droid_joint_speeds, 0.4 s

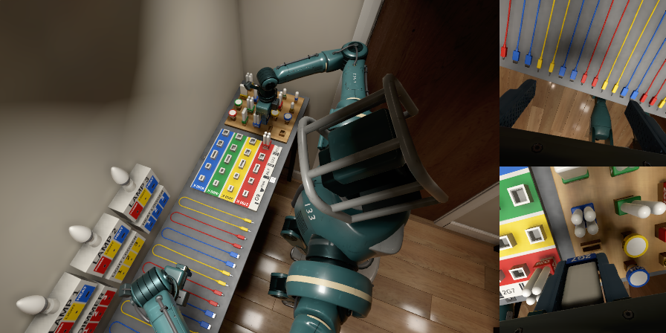R joints 95 89 -100 121 87 -86 38, 337 -399 112, 0 0 -100, -12 -99 0, 35. L joints -26 125 29 114 118 -76 37, 394 314 234, 0 0 -100, 0 -100 0, 110. Torso joints 420. Base. Camera 169 322 1045, 16 -46 -87, -96 -27 -4

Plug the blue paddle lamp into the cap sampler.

[0.06, -0.78, -0.08, -0.36, 0.10, 0.09, 0.41, 1.00, 0.01, 0.00, 0.00, 0.00, 0.01, -0.01, 0.00, 0.00, -0.005, 0.000, 0.000, 0.000]
